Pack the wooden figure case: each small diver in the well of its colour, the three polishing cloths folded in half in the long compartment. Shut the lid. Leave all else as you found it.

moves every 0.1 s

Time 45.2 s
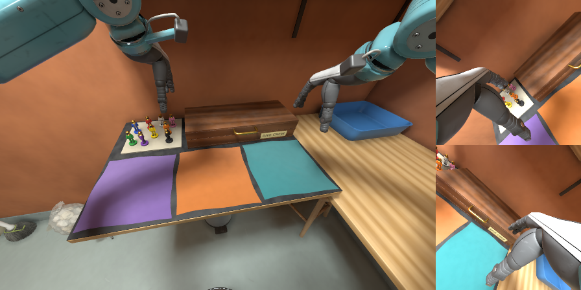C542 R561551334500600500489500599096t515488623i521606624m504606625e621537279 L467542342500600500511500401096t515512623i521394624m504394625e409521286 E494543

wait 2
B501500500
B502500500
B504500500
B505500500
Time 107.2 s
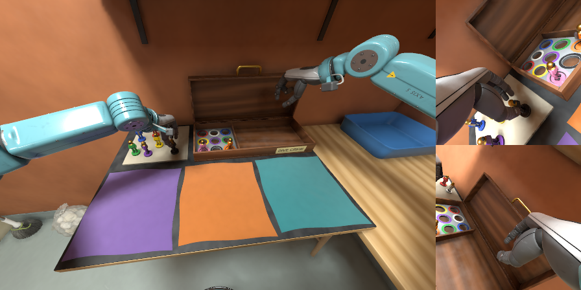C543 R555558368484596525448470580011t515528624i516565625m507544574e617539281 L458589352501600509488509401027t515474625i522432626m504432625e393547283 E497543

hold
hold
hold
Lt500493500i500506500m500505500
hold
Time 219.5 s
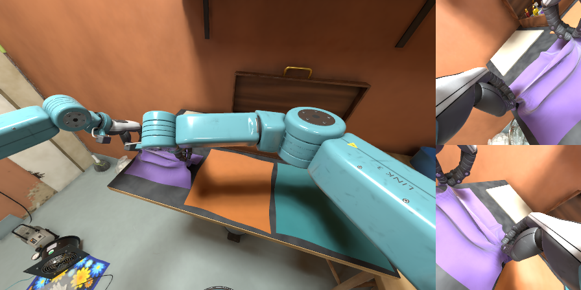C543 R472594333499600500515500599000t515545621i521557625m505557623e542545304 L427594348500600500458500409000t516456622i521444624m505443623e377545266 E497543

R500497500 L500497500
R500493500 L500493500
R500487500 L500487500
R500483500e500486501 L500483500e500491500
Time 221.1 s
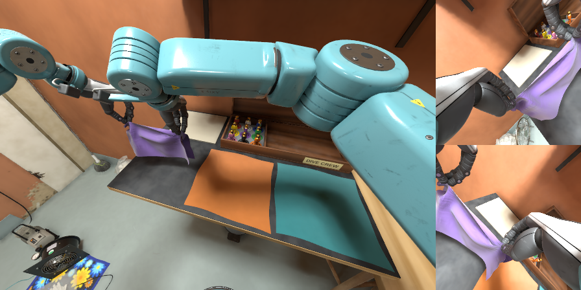C543 R473564333499600500515500599000t516545621i521557625m505557623e542521301 L427564348500600500458500409000t516456622i521444624m505443623e379534267 E497543

R500495500 L500495500
hold
L499500500
hold
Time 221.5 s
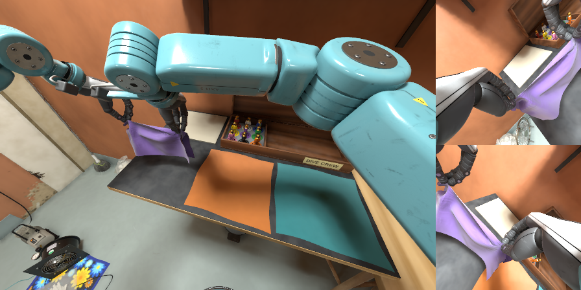C543 R472563333500600500515500599000t516545621i521557625m505557623e542520300 L427563348500600500458500409000t516456622i521444624m505443623e379534268 E497543

hold
hold
hold
hold
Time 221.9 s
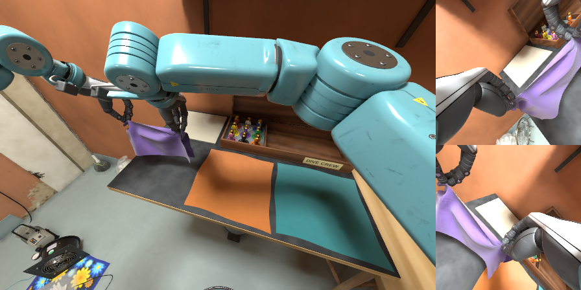C543 R472563333499600500515500599000t516545621i521557625m505557623e542520300 L427563348500600500458500409000t516456622i521444624m505443623e379534268 E497543

hold
hold
R501500501 L500500501
R502500505 L501500505
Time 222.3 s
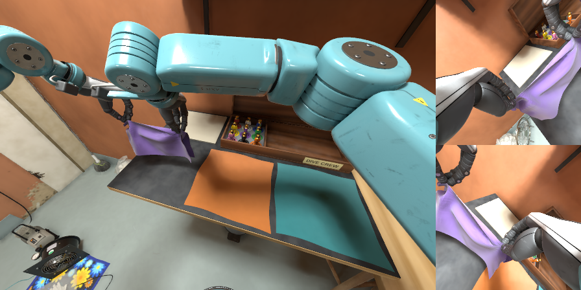C543 R473563334499600500515500599000t516545621i521557625m505557623e542520300 L427563348500600500458500409000t516456622i521444624m505443623e379534268 E497543

R503500510 L503500510
R505500517 L506500517
R507500523 L507500523
R508501526 L508500526
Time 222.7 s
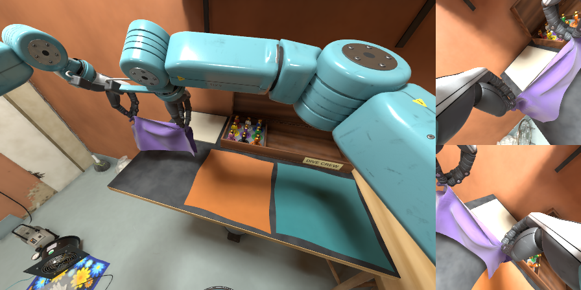C543 R475563342500600500515501599000t516545621i521557625m505557623e543521301 L430563356500600500458500409000t516456622i521444624m505443623e383533273 E497543

R509501527 L508500527
R508500527 L508500527
R508500526 L508501527
R508503525 L507504526
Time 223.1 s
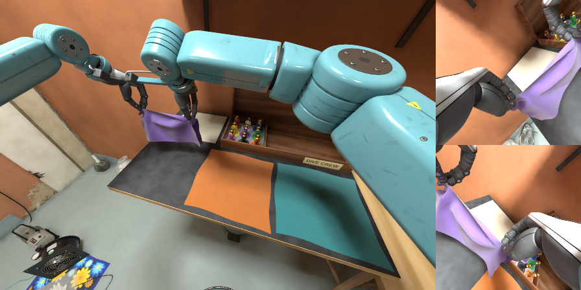C543 R478563351500600499515501599000t516545621i521557625m505557623e543522301 L433563366500600500458500409000t516456622i521444624m505443623e392533282 E497543

R507506524 L507506524
R505507519 L505506519
R504506513 L503505513
R502503506 L501503506
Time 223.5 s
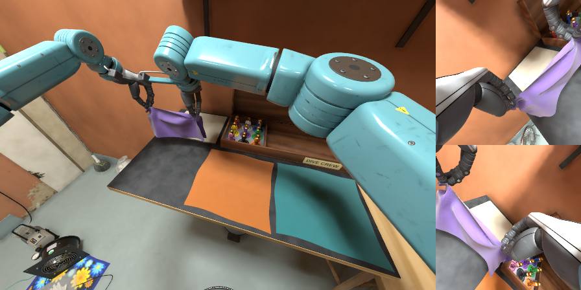C543 R480566360500600499515501599000t516545621i521557625m505557623e542524302 L435566374500600500458500409000t516456622i521444624m505443623e399534287 E497543

hold
hold
hold
R499502497 L499503497e495498496
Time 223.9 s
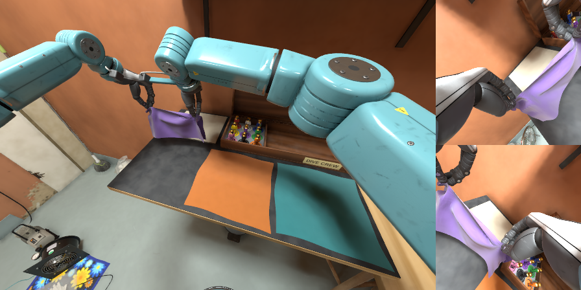C543 R480566360499600500515500599000t516545621i521557625m505557623e542525302 L435566374500600500458500409000t516456622i521444624m505443623e400534287 E497543

R498505494 L498505494
R497509489 L496508489
R496512485 L496512485
R495515483 L495515483
